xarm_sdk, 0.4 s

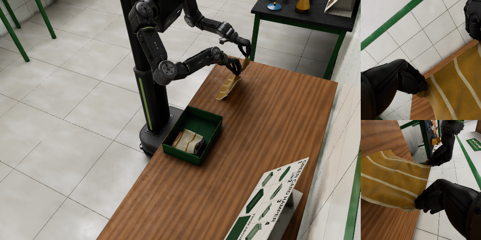R 501 -31 1010, 58 -12 -81, 20 98 0, 0, tips 11 37 105, 19 44 106, 3 39 106, -11 38 102, -23 39 92. L 499 147 1009, 46 -14 -88, -89 -1 -46, 0, tips 13 -32 105, 19 -43 106, 4 -40 106, -11 -38 102, -24 -40 92. Base. Camera 882 -1244 2075, -35 56 -75, 88 47 -7
right.set_servo_cartesian([501.0, -30.9, 1010.0, -179.9, 36.4, 168.3])
right.set_gripper_position(0)
right.move_thumb(11.2, 36.8, 105.2)
right.move_index(18.5, 43.8, 106.0)
right.move_middle(3.1, 38.8, 105.9)
right.move_ring(-10.7, 38.1, 101.7)
right.move_little(-23.5, 39.5, 92.0)
left.set_servo_cartesian([499.1, 147.2, 1009.0, -152.3, -7.4, -93.3])
left.set_gripper_position(0)
left.move_thumb(12.6, -31.7, 105.5)
left.move_index(18.6, -42.7, 105.7)
left.move_middle(3.8, -40.3, 106.1)
left.move_ring(-10.8, -37.7, 102.4)
left.move_little(-23.5, -40.2, 91.6)
base.move(0.0, 0.0, 0.0)

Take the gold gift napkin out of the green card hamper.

right.set_servo_cartesian([508.4, -31.2, 1006.2, -179.7, 35.9, 168.4])
right.move_thumb(12.7, 44.4, 103.0)
right.move_index(17.1, 34.7, 102.6)
right.move_middle(3.6, 36.1, 104.4)
right.move_ring(-10.7, 37.9, 101.7)
left.set_servo_cartesian([506.4, 147.3, 1005.3, -152.8, -7.4, -93.3])
left.set_gripper_position(1)
left.move_thumb(13.7, -45.8, 100.7)
left.move_index(17.2, -34.9, 102.8)
left.move_middle(4.1, -36.2, 103.4)
left.move_little(-23.6, -40.1, 91.6)
base.move(59.6, 0.0, -0.1)
